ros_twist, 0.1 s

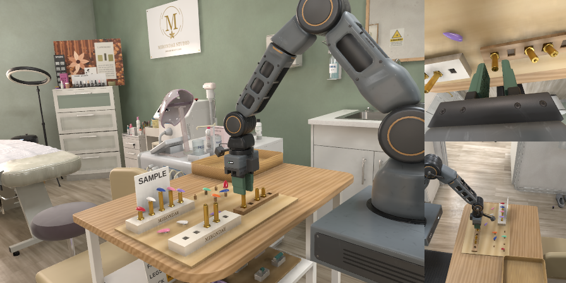R 458 71 78, -1 0 -100, 6 -100 0, 25. Base. Camera -126 741 391, 71 -68 -19, -70 -71 -5

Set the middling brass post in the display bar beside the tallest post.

twist: {linear: {x: 0.000, y: 0.000, z: -0.058}, angular: {x: 0.00, y: 0.00, z: 0.00}}
gripper: {position: 0.025}
cmd_vel: {linear: {x: 0.000, y: 0.000}, angular: {z: 0.00}}
